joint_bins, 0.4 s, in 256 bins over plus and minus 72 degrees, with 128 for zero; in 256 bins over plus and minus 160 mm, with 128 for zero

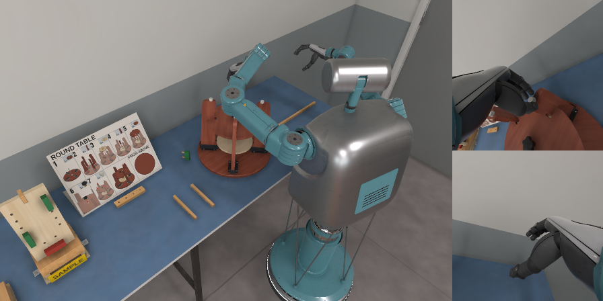R joints 57 35 -15 111 46 -69 40, 619 -200 379, 43 51 -74, 88 -5 47, 81, tips 15 -2 124, 21 95 126, 4 94 125. L joints 107 21 -79 78 56 -104 84, 629 153 333, 0 0 -100, -82 -57 0, 18, tips 15 -29 125, 22 -62 126, 4 -63 124. Torso joints 256. Base. Camera -557 837 1216, 63 -34 -70, -45 -89 2

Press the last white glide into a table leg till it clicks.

128 128 128 128 128 128 128 215 128 128 128 128 128 128 128 128 128 129 128 127 128 129 128 128 54 128 128 128 127 127 128 128 127 128 128 128 128 128
